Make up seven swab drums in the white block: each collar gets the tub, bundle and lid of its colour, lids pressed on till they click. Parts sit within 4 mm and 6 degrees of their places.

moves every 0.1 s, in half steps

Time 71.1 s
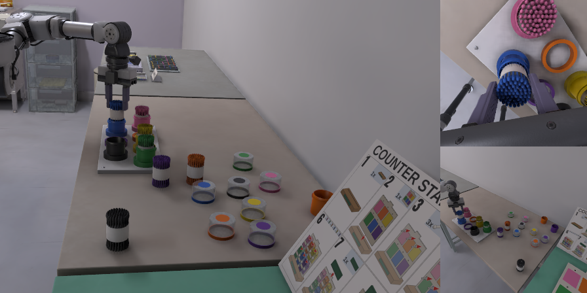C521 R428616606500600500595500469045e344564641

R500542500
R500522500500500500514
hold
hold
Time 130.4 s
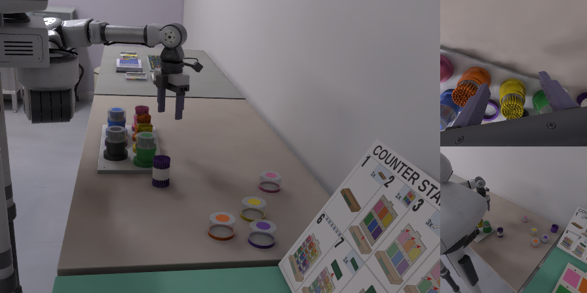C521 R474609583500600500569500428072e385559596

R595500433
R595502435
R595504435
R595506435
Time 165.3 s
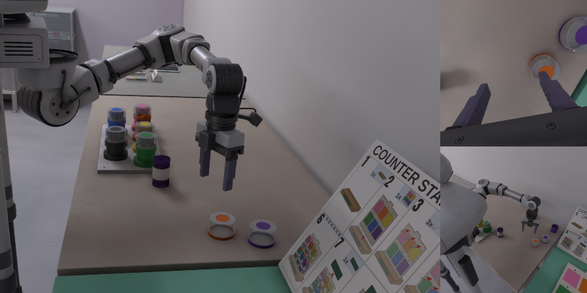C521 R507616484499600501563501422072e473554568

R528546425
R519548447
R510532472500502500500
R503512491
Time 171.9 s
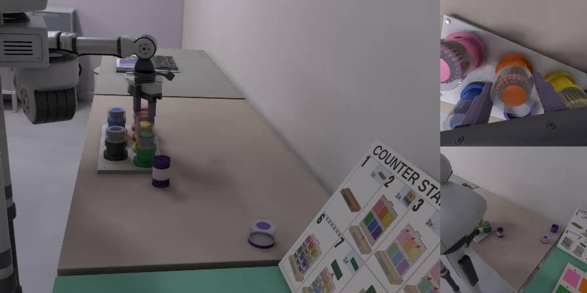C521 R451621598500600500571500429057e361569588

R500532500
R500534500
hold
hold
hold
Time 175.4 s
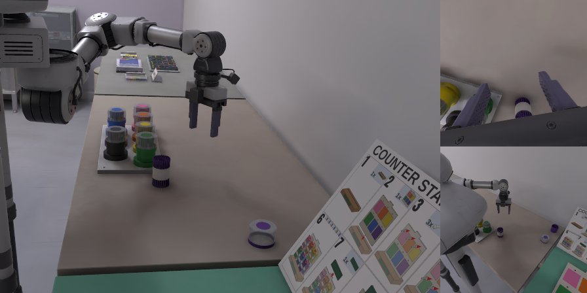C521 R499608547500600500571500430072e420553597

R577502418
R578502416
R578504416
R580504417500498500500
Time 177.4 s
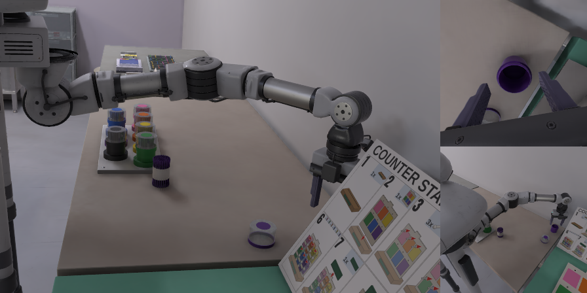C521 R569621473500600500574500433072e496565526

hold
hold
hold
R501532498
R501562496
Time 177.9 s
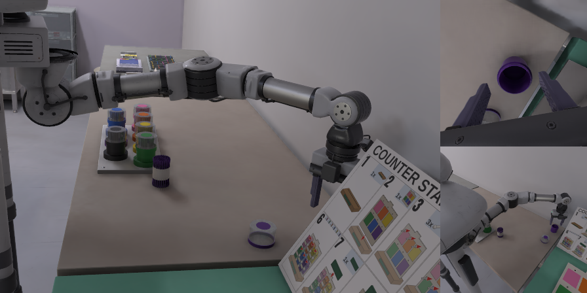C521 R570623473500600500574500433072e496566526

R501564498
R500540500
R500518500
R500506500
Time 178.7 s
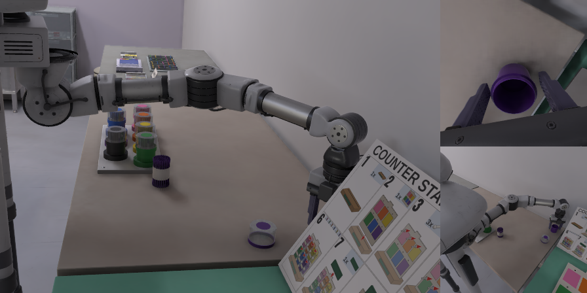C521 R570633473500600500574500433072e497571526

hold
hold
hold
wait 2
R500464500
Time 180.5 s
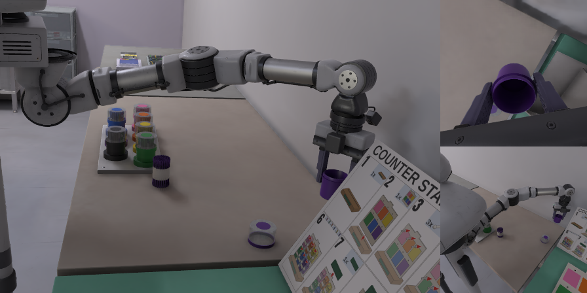C521 R568606473500600500574500433057e494558522

B461507500
B450509500
R498496499498500499500 B448510499
B453509499
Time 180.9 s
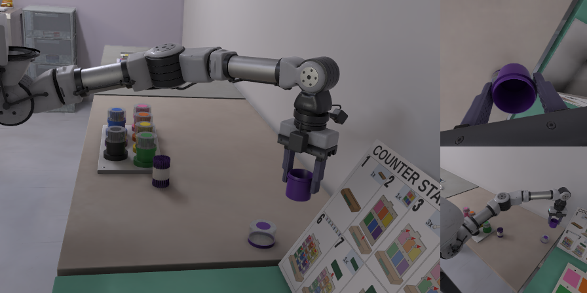C521 R547605468500600500574500433057e475558519

B466506500
B482503500
hold
hold
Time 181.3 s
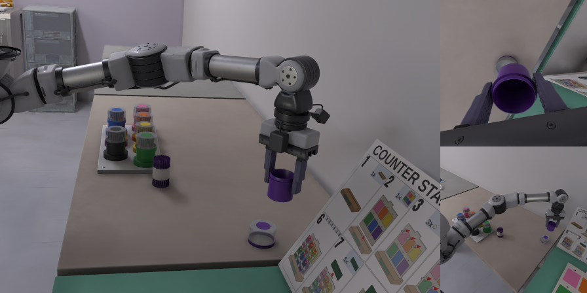C521 R540605466500600500574499433057e465558517

hold
hold
hold
hold
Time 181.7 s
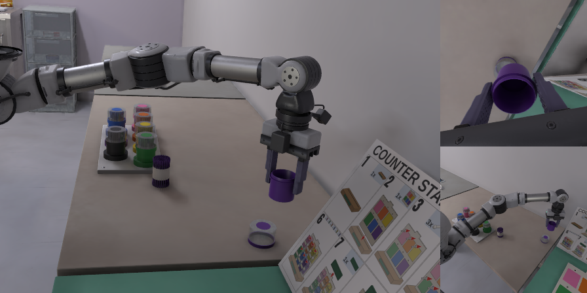C521 R541605466500600500574500433057e466558517

R478500526
R450498554
R431496577500502500500
R424498583
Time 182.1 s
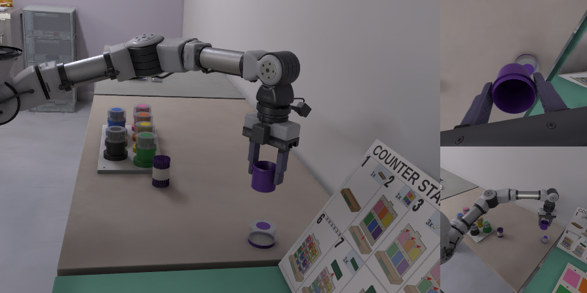C521 R530605478501600500573499432057e462556533

R419498585
R418498589
R418498589499502502500
R419500587
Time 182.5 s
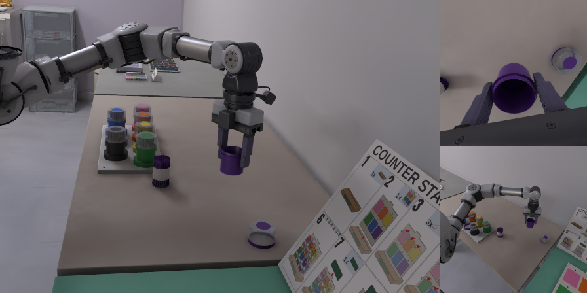C521 R513605496501600499573499431057e449553556

R419500587
R419498587500502500500
R418498589
R418500589
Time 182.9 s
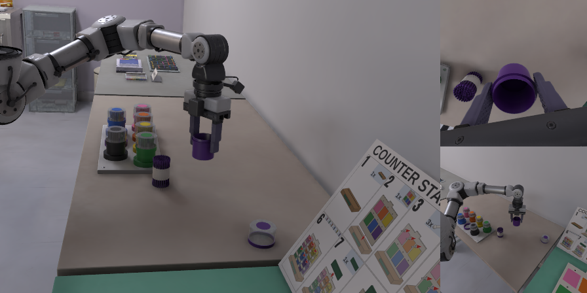C521 R497605514501600499572499431057e432552574

R420500588501502503500
R420500588e398498556
R418500589
R418498589
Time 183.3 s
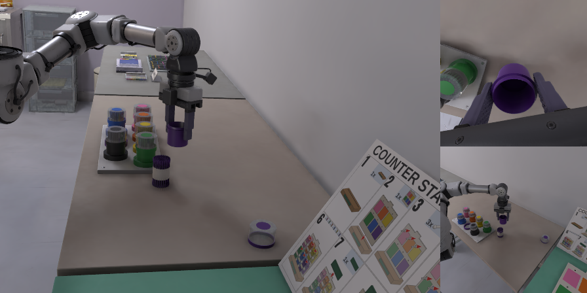C521 R480605532501600500571499430057e410552586

R419500587500502500500
R419500587
R419500587501502503500
R420500588501502503500
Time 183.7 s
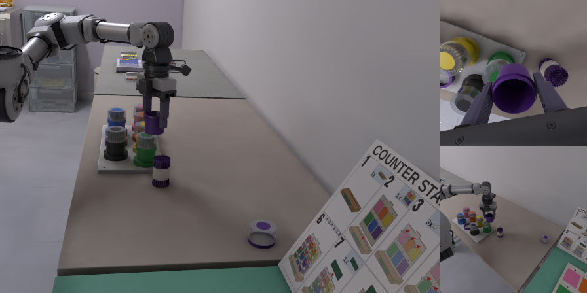C521 R463605550500600500570500429057e386556593

R421500586
R421500586
R419500587500502500500
R419502587e396518483
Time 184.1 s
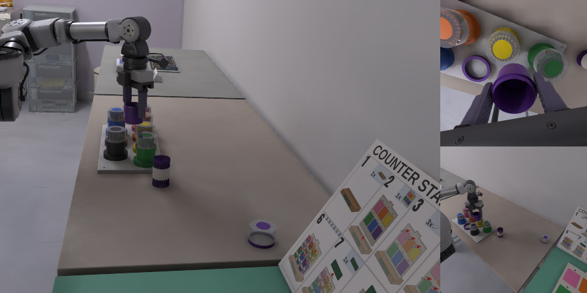C521 R446605568501600499569499428057e363562593

R422512584e396492470
R428526578e409496468
R447548557502502501500e435520480
R470562534
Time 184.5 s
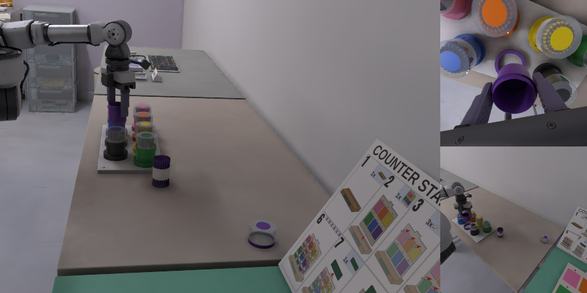C521 R433612582501600500569499427057e344564588

R488556515
R496540505
R500520500
R500508500
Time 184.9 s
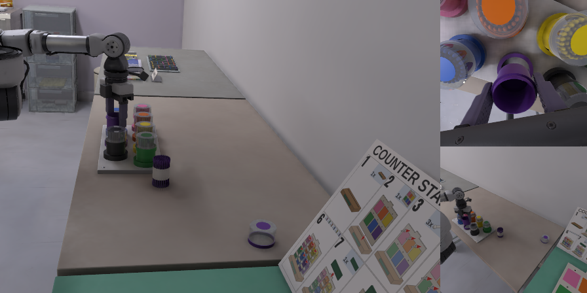C521 R432619584500600500569500427057e342568588

hold
hold
hold
R501520496
R504540495
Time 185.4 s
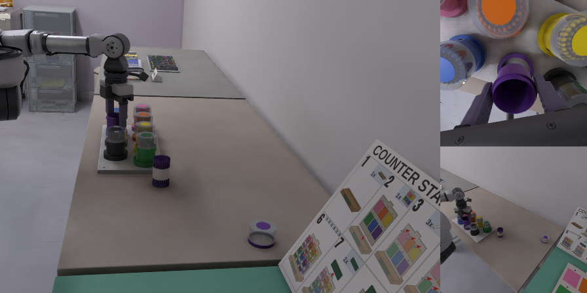C521 R432621583500600500569500427057e342569588

R503548497
R501540498
R500528500
R500516500500500500514
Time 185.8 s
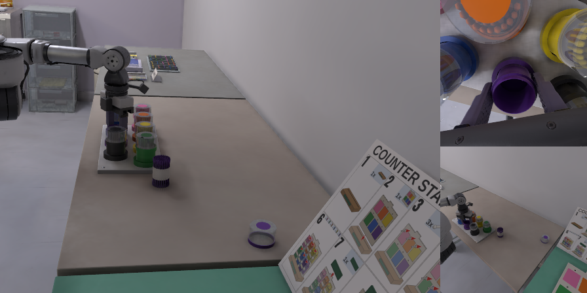C521 R433629583500600500569500427057e342573588

hold
hold
hold
hold
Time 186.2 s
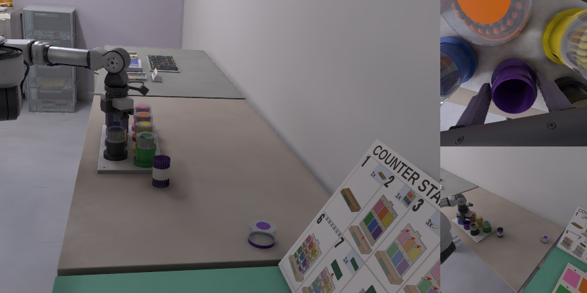C521 R433630583500600500569500427072e342574588

hold
hold
hold
R500464500
R501428498500500500488
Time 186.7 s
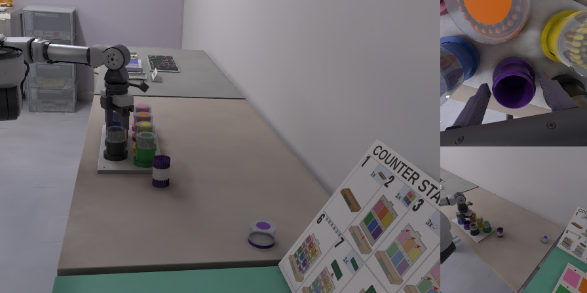C521 R433625583500600500569500427071e342572588

R505400491
R514398480
R534426453
R553462426
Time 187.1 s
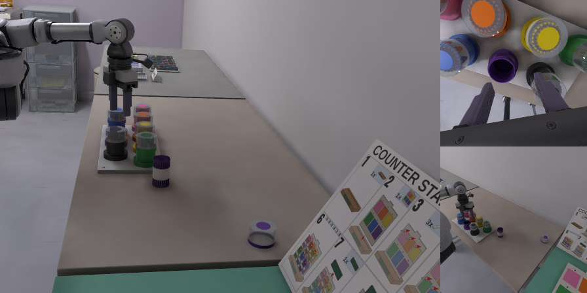C521 R437608576500600500569500427059e346562588

R566488409
R567496405
R568500404e598468511
R568500404e603466504
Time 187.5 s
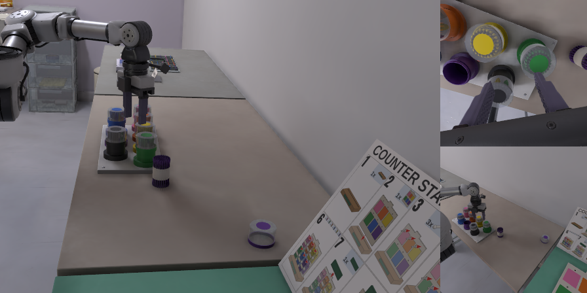C521 R451607556500600501569501427059e365556592

R568504404
R567508405
R567516405
R564522408e619520491
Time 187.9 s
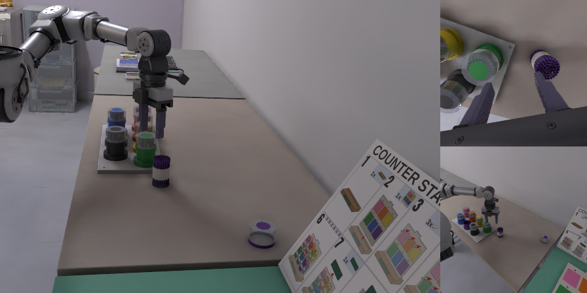C521 R465609537500600501569501427059e389551591

R554534424e603536491
R541540443
R522528470
R508510490
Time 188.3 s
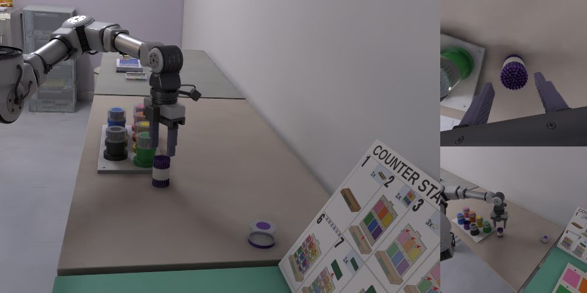C521 R472616526500600501569500427059e406555589

hold
hold
hold
hold
R498526499
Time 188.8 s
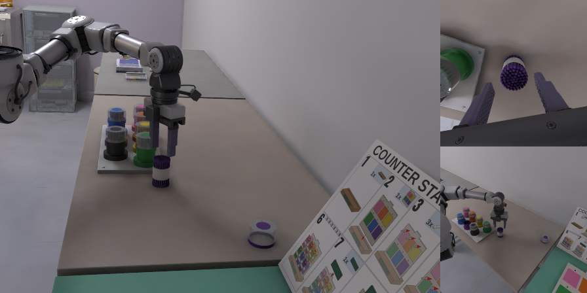C521 R473615527500600500569500427059e406556589

R499550497
R501552498
R500536500
R500518500
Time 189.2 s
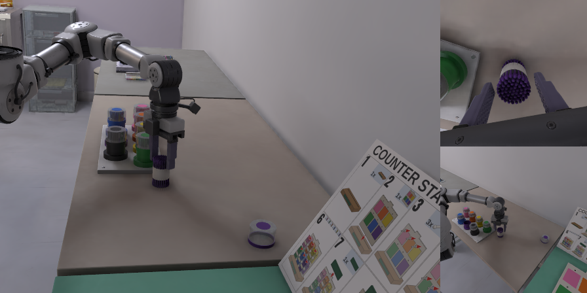C521 R472625526500600500569500427059e407560590

hold
hold
R499500502499500502484
hold
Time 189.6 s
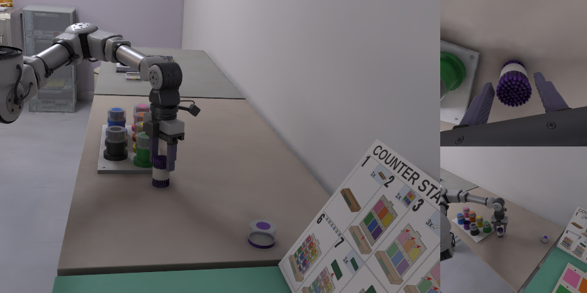C521 R472625527500600500569500427059e407560590

hold
hold
hold
hold
R497464501
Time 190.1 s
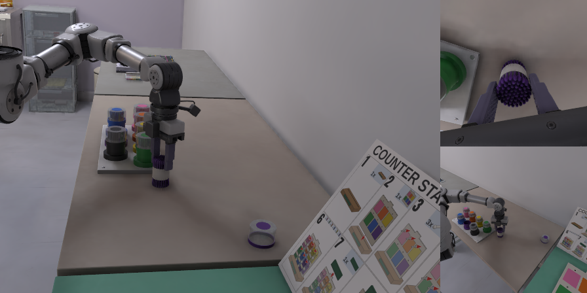C521 R472625527500600500569500427045e407560590

R496428505
R490404515
R481398527
R466404545
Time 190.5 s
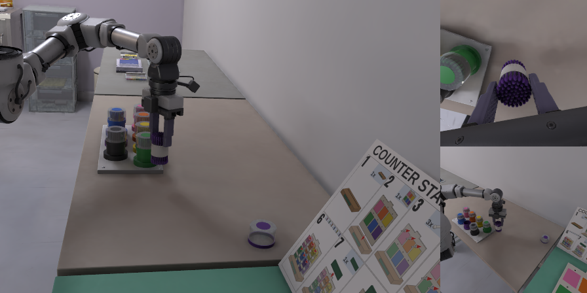C521 R470608530500600500569500427045e402553589

R456418561
R446446578
R438472588
R434490593500500500500
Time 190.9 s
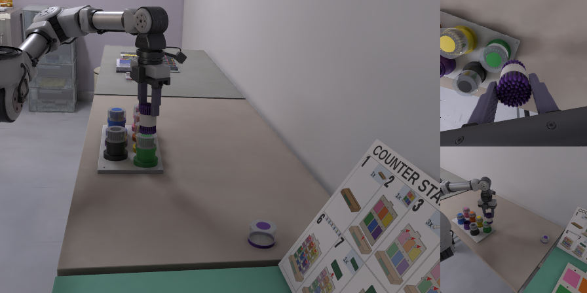C521 R459595545500600500569500427045e383553592

R433500595
R433506595e391512494
R433508595e390492480
R433508595e397502479
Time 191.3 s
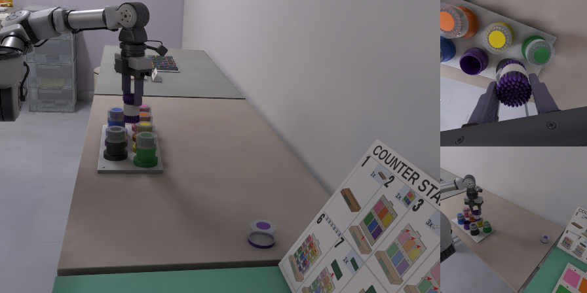C521 R445596564500600500569500427045e361556591

R434512591e406496472
R442518581e422500473
R453522564e443510481
R473528537
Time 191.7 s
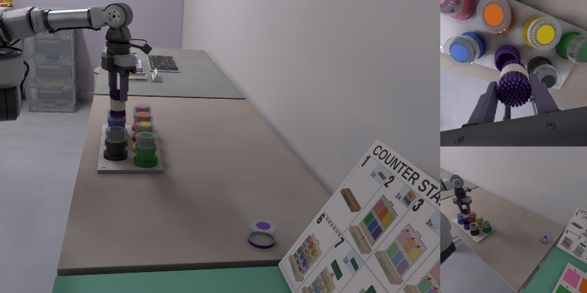C521 R433599581500600499569500427045e344558586

R493528514
R500520500
hold
hold
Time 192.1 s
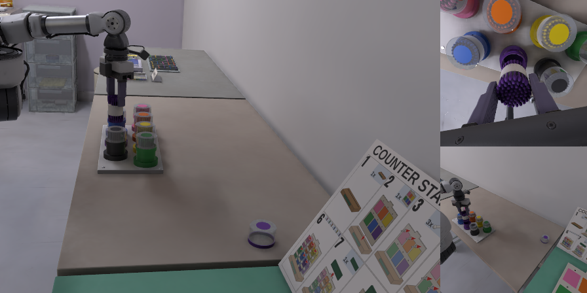C521 R432603583500600500569500427045e343560586

R502500501
hold
hold
R500518500
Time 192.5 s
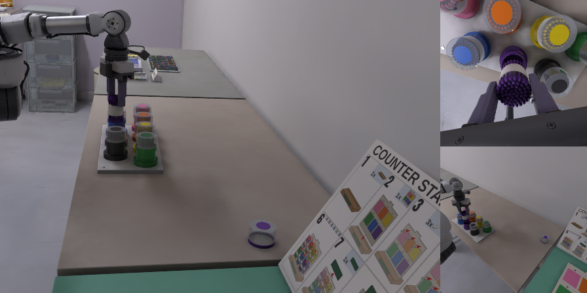C521 R432603583500600500569500427045e343560586

R500536500
R500550500
R500552500
R500558500
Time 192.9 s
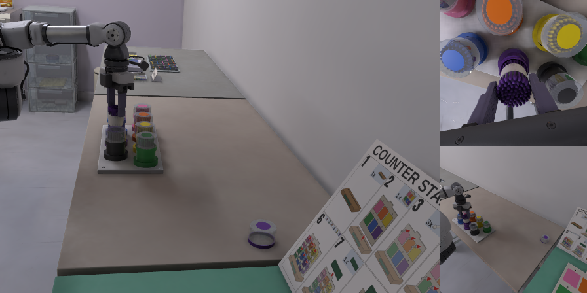C521 R432613583500600500569500427045e342565587

R500558500
R500542500
R500520500501500498515
R500506500
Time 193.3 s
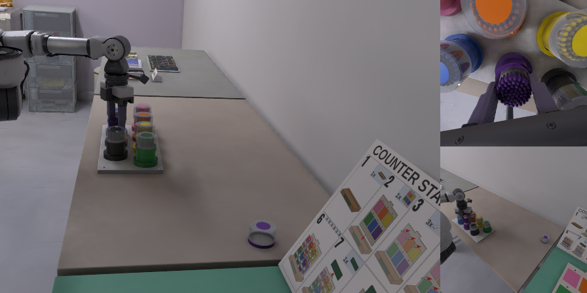C521 R432621583500600500569500427045e342569588

hold
hold
hold
hold
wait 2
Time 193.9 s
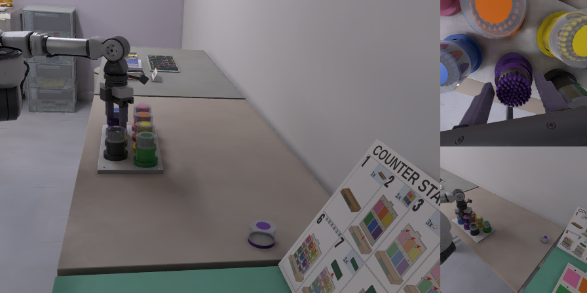C521 R432622583500600500569500427060e342569588

R503464497
R508432490500500500512
R531430462
R559452434
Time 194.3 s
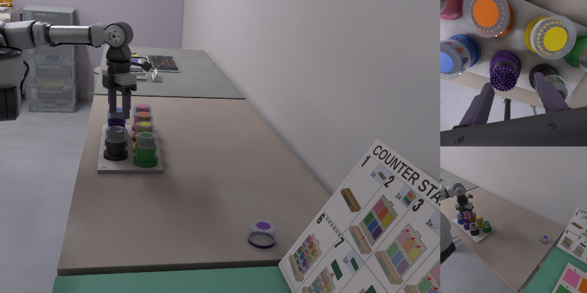C521 R437610578501600500569500427060e345564588

R576474417
R578488411e601460516
R578494410
R578498411
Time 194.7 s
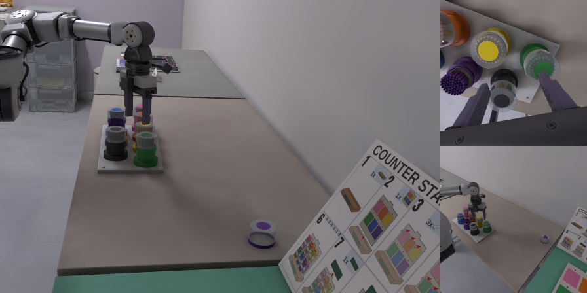C521 R453607559500600500569500427072e366555592

R578500411
R578500411
R578500410
R578502410e622500481
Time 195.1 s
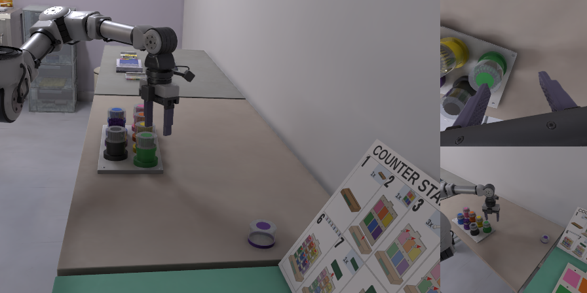C521 R469607541500600500569500427072e390551591

R578504411500500500500e625520478
R578506411
R578506411
R578506411
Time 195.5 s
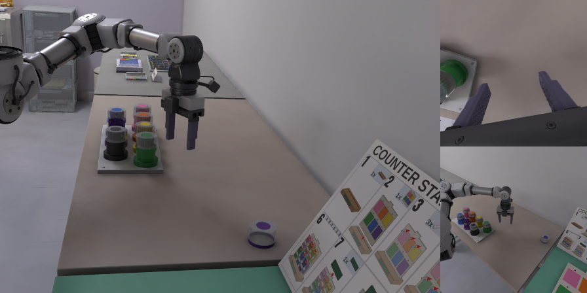C521 R486608522500600501569501427072e415553584

R578506411
R578508411
R577510413
R577514413
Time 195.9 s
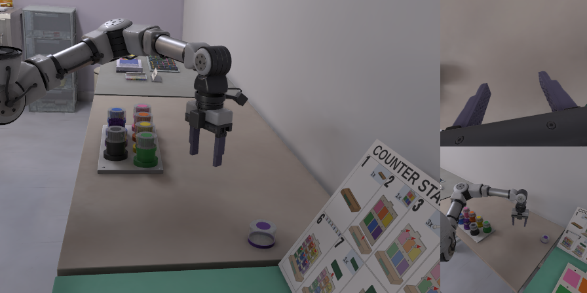C521 R502610504500600501569501428072e436553570

R577516413
R577518413
R577520413
R577524413
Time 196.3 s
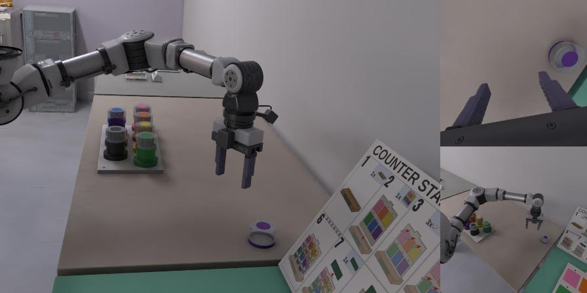C521 R518614485500600500569500428072e453557552

R576530415500500500500
R572536420
R560544435
R545548453
